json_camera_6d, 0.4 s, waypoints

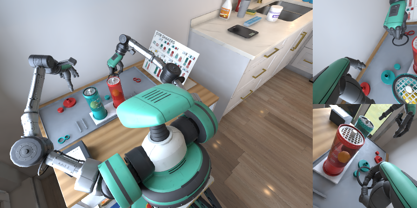R -246 -183 1005, 2 67 75, -79 47 -40, 0, tips 18 37 106, 19 52 108, 6 45 64, -10 42 57, -21 41 52. L -430 -115 823, 4 65 76, 14 75 -65, 94, tips 15 8 124, 24 -102 126, 6 -101 126, -10 -40 66, -21 -39 59. Base. Camera 786, -2 -66 -75
{"right": {"position": [-0.246, -0.183, 1.005], "rotation": [0.614, 0.580, -0.536, -0.789, 0.469, -0.397], "gripper": 0.000, "thumb": [0.018, 0.037, 0.106], "index": [0.019, 0.052, 0.108], "middle": [0.006, 0.045, 0.064], "ring": [-0.010, 0.042, 0.057], "little": [-0.021, 0.041, 0.052]}, "left": {"position": [-0.430, -0.115, 0.823], "rotation": [0.989, -0.132, 0.060, 0.139, 0.745, -0.652], "gripper": 0.094, "thumb": [0.015, 0.008, 0.124], "index": [0.024, -0.102, 0.126], "middle": [0.006, -0.101, 0.126], "ring": [-0.010, -0.040, 0.066], "little": [-0.021, -0.039, 0.059]}, "base": [0.000, 0.000, 0.000]}

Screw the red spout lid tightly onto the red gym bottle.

{"right": {"position": [-0.241, -0.219, 0.928], "rotation": [0.614, 0.579, -0.536, -0.789, 0.469, -0.397], "gripper": 0.000, "thumb": [0.018, 0.041, 0.104], "index": [0.020, 0.049, 0.105], "middle": [0.006, 0.045, 0.064], "ring": [-0.011, 0.043, 0.057], "little": [-0.021, 0.041, 0.052]}, "left": {"position": [-0.487, -0.101, 0.879], "rotation": [0.827, -0.445, 0.345, 0.562, 0.618, -0.550], "gripper": 0.094, "thumb": [0.015, 0.008, 0.124], "index": [0.024, -0.101, 0.126], "middle": [0.006, -0.101, 0.126], "ring": [-0.010, -0.040, 0.066], "little": [-0.022, -0.039, 0.059]}, "base": [0.000, 0.000, 0.000]}
